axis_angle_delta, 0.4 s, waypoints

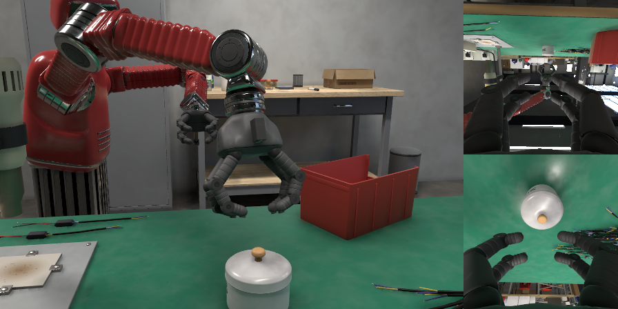R 481 -831 146, 6 -35 -93, 98 17 0, 49, tips 18 -32 131, 18 32 132, -18 29 131, -18 -29 130. L 424 -300 169, 0 -98 -21, 100 0 0, 34, tips 18 25 147, 18 -25 147, -18 -25 147, -18 25 147. Camera 373 -1351 366, 13 96 -23, 99 -13 0

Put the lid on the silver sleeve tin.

right position: -2.0 2.6 5.1; rotation: 0.33 0.88 -0.34 0.2; gripper: 4.5; thumb: 0.0 0.2 -0.1; index: 0.0 -0.2 -0.1; middle: 0.0 0.1 0.0; ring: 0.0 -0.1 0.0
left position: 0.0 0.0 0.0; gripper: 3.4; thumb: 0.0 0.0 0.0; index: 0.0 0.0 0.0; middle: 0.0 0.0 0.0; ring: 0.0 0.1 0.1
